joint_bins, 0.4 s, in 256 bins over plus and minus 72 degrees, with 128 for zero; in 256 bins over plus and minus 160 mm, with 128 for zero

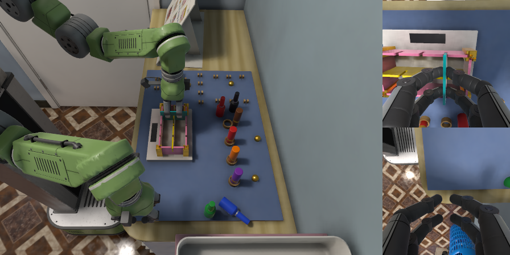R joints 20 -31 82 61 57 -144 37, 422 -321 998, 0 0 -100, 100 1 0, 11, tips 18 -14 147, 18 13 146, -18 14 146, -18 -14 146. L joints -23 -1 51 60 130 139 60, 493 5 966, -1 -6 -100, 1 100 -6, 0, tips 19 4 145, 18 -10 146, -18 -9 146, -18 4 145. Torso joints 812. Base. Camera 531 -461 1570, 2 55 -83, 100 -1 2

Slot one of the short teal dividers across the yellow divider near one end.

128 128 128 128 128 128 128 23 128 128 128 128 128 128 128 128 128 128 128 128 128 129 122 129 133 122 132 0 127 129 129 128 128 127 128 128 128 128 128 128 128 128 128 128
